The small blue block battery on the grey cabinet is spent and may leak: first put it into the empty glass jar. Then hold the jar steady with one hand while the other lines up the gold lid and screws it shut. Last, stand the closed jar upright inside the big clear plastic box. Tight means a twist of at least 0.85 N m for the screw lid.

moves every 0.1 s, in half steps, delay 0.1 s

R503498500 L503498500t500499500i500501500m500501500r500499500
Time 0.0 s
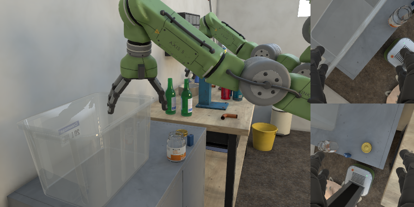C516 R538546523462589475513532594126t518426647i518574647m482574647r482426647e610525490 L484547406490596527598504522126t518574647i518426647m482426647r482574647e555526376

R508504493509490502500t500506500i500494500m500494500r500506500 L508496516499502507500t500494500i500506500m500506500r500494500
R518512486521476506500t500512500i500489500m500489500r500511500 L515494542498504519500t500488500i500512500m500512500r500488500
R527520478531464506500t500511500i500489500m500489500r500511500 L524494567496508528500t500489500i500511500m500511500r500489500
R534526476538456507500t500509499i500490499m500490499r500510499 L532492586494510534500t500491500i500511500m500511500r500489500
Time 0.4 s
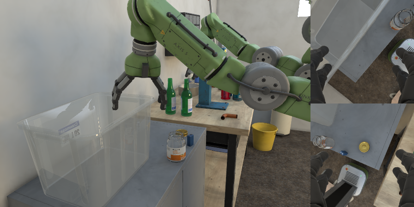C516 R541550520463591483493515599108t518438647i518562647m482562647r482438647e612530486 L486546416477594526597519517107t518561647i518439647m482439647r482561647e558532380

R535528474541450506500t500506500i500489500m500489500r500511500 L535494598496516535500t500494500i500511500m500511500r500489500
R534530473540448503500t500505500i500489500m500489500r500511500 L539498603497522530500t500495500i500511500m500511500r500489500
R532530475541448499500t500505500i500488500m500488500r500512500e509528482 L539504603496528525500t500495500i500510500m500510500r500490500e528532539
R531530473540448498500t500507500i500489500m500489500r500511500 L540510602498532519500t500493500i500504500m500504500r500496500
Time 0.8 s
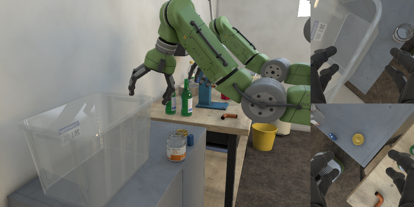C516 R548555516465593496461489591089t518445647i518550647m482550647r482450647e618541478 L493546436463589527593538503089t518555647i518450647m482450647r482550647e565542389

R532530472541448496500t500508500i500496500m500496500r500504500 L542514596497536513500t500492500i500504500m500504500r500496500
R535530471542448495500t500508500i500496500m500496500r500504500 L543514589500538510500t500501500i500505500m500505500r500496500
R534528473541448493500i500499500m500499500r500501500 L544514587498538506500t500493500i500519498m500519498r500481498
R534528473539448489500t500503500i500488499m500488499r500512499e529548466 L546512594495538504500t500498500i500501500m500501500r500499500e501500518
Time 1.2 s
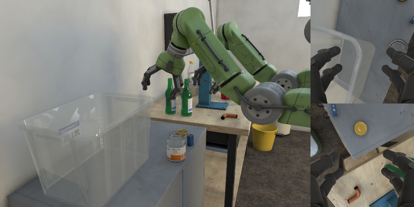C516 R555562511466593512430466563073t518454647i518544647m482544647r482456647e624554470 L502549456465587535587544478075t518550647i518459647m482459647r482542647e568545396

R534530473538450487500t500499500i500498500m500498500r500502500 L547510600490536500500t500493500i500504500m500504500r500496500
R534530473539450485500t500500499i500499500m500499500r500501500e539536462 L547506602484530495500t500500499i500491500m500491500r500509500
R532530475538448484500t500503500i500504500m500504500r500496500e547530463 L546500601477526490500i500494500m500494500r500506500
R532530475538448481500e550528465 L544496597473522486500
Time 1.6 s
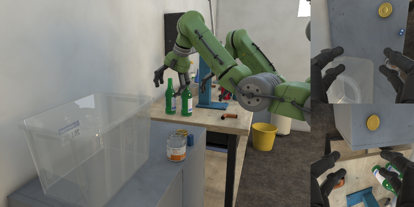C516 R562568506468591526410462522069t518455646i518540647m482540647r482460647e632563462 L512551478476592531580537453073t518546646i518456647m482456647r482544647e567536409

R532532475539450479500e550528468 L540494595471518482500
R534530473538452477500t500501500 L538490591471514482500
R531528476536456477500 L535494578473512482500
R526522480529462479500 L530500566479512484500
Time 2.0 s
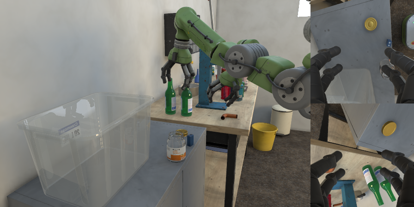C516 R568575501470587540405477480068t518458647i518542646m482542646r482458646e643570457 L520551497491599512577515438076t518546646i518454647m482454647r482546647e564516428

R523520480525468481500 L524506557483510487500
R520518480522472482500 L520520543486508489500
R519518482522474482500 L515536527491506493500
R515512487515482487500e516506499 L509536512e494510518
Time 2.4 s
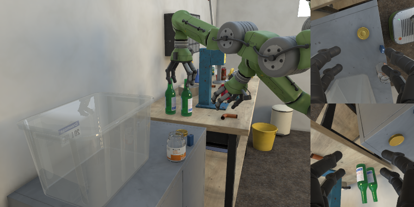C516 R573579498472583549410495457068t518458647i518542646m482542646r482458646e651573455 L525555507499600500574500432076t518546646i518454647m482454647r482546647e562504440

R506504492508492493500e510500497 L502518501501500498500e495516506
R501500496501498498500 Le497506500
L499496494
hold
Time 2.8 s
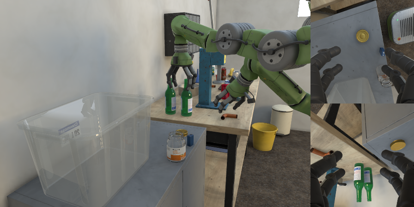C516 R573580498473582550412499453068t518458647i518542646m482542646r482458646e652573455 L525558508500600500574500432076t518546646i518454647m482454647r482546647e562506440

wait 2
R502498497
R502498494 L502496494
L502496491
hold
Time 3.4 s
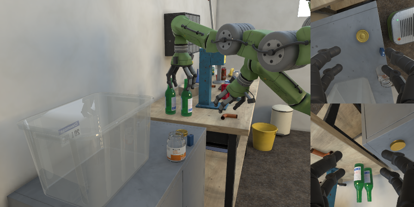C516 R574580497472582550412499453068t518458647i518542646m482542646r482458646e653573455 L525557508500600500574500432076t518546646i518454647m482454647r482546647e562506440

hold
hold
hold
R501506498e496510499 L502506497
R502518497e496522499 L502518497e499518502
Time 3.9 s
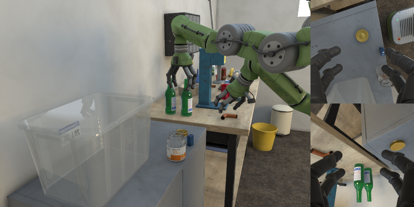C516 R573580497472582550412499453068t518458647i518542646m482542646r482458646e652574455 L525558508500600500574500432076t518546646i518454647m482454647r482546647e562507440

R502530497e497536500 L501530496e499530502
R500540497e494546501 L501540496e499542502
R500552497e497552500 L501552496e499552502
R501560498e503552500 L501560496e499558502
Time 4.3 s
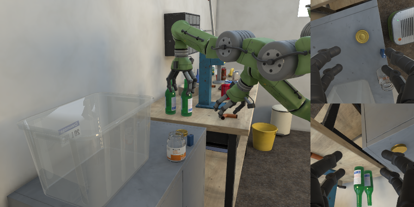C516 R573589497472582550412499453068t518458647i518542646m482542646r482458646e652583455 L525567508500600500574500432076t518546646i518454647m482454647r482546647e562516440

R501556498e503550500 L502554497e499554502
R502550497e500548500 L502550497e499550502
R502544497e497546500 L502544497e499546502
R502540497e497544500 L502542494e499542502
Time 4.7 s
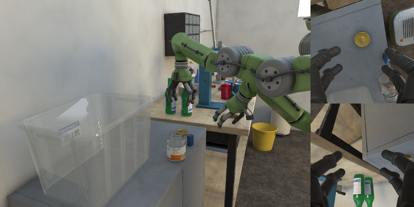C516 R574601497473582550412499453068t518458647i518542646m482542646r482458646e653594455 L525579508500600500574500432076t518546646i518454647m482454647r482546647e562527440

R500538497e497542500 L501538496e499540502
R500540497e497542500 L501538496e499540502
R500540497e497542500 L501540496e499540502
R501540498e497542500 L502540497e499540502
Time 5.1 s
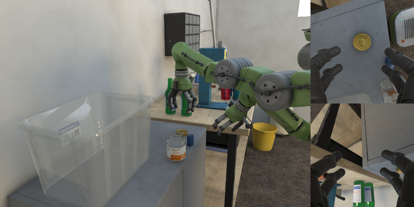C516 R573610497472582550412499453068t518458647i518542646m482542646r482458646e653602455 L525587508500600500574500432076t518546646i518454647m482454647r482546647e562536440

R502540497e497542500 L502540497e499540502
R502540497e497542500 L502538497e499540502
R501534498e494540501 L501532496e499536502
R501522498e492534501 L501522496e499528502
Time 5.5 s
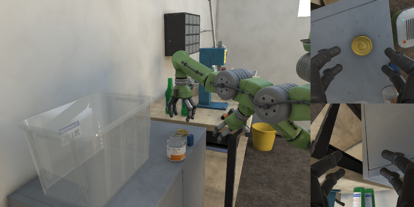C516 R574617497473582550412499453068t518458647i518542646m482542646r482458646e653611455 L525595508500600500574500432076t518546646i518454647m482454647r482546647e562545440

R500510497e490520503 L501510496
Re495508504
hold
hold
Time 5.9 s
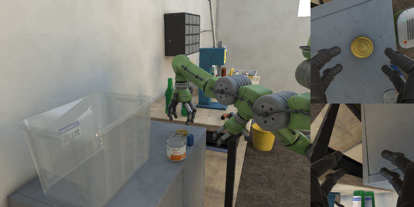C516 R573620497472582550412499453068t518458647i518542646m482542646r482458646e652614456 L525597508500600500574500432076t518546646i518454647m482454647r482546647e562547440

L502522497t500496501i500504500m500504500r500496500
L501542498t500492500i500510499m500510499r500490499
L501556498t500498500i500502500m500502500r500498500
L503556500500500500500t500494500i500508500m500508500r500492500
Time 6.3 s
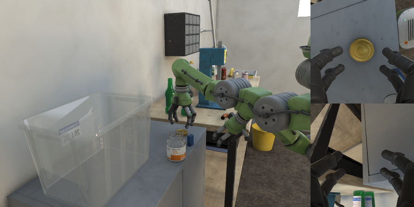C516 R573620497472582550412499453068t518458647i518542646m482542646r482458646e652614456 L525605508500600500574500432065t518541646i518460646m482460646r482540646e562552440

L503548500t500501500i500498500m500498500r500502500
R502498497 L501534498r500502500
L502518497i500496500m500496500
hold
